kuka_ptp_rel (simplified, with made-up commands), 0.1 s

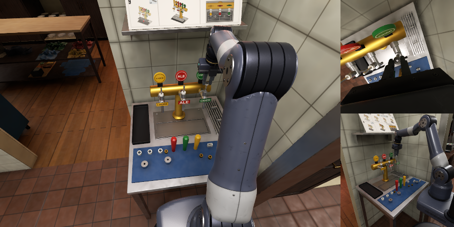R joints 12 34 62 1 73 -5, 600 -111 315, 18 -2 -98, -12 -99 0, 20. Torso joints 511. Base. Head -8 47. Camera 20 143 756, 67 -9 -74, -13 -99 0

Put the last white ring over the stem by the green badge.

PTP_REL {A1 0.03, A2 0.07, A3 0.11, A4 0.01, A5 -0.19, A6 -0.04}
GRIP(11.8)
